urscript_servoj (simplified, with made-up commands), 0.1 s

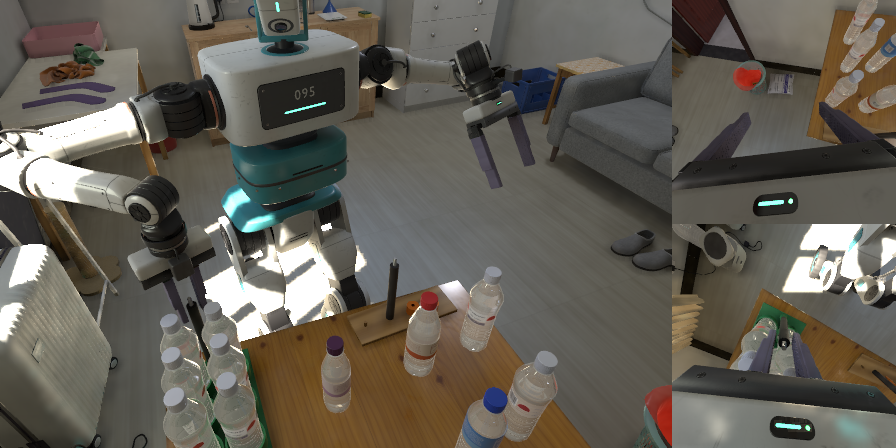R joints 84 87 -89 131 -93 86 -144, 316 -356 879, 0 0 -100, -14 99 1, 31. L joints 26 76 -5 137 -115 95 54, 432 362 1009, 57 10 -82, 17 -98 0, 128. Torso joints 337. Base. Camera 912 -380 1496, -68 40 -62, 52 85 -2
right: servoj([1.4594, 1.5169, -1.5475, 2.2791, -1.6280, 1.5057, -2.5178])
right: rq_move(194)
left: servoj([0.4460, 1.3178, -0.0952, 2.3916, -2.0016, 1.6518, 0.9505])
left: rq_move(0)
set_torso([0.337])
set_base([0.000, 0.000, 0.0000])

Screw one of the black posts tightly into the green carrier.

right: servoj([1.4424, 1.5152, -1.5299, 2.2781, -1.6279, 1.5086, -2.8837])
set_base([0.000, 0.000, -0.0001])
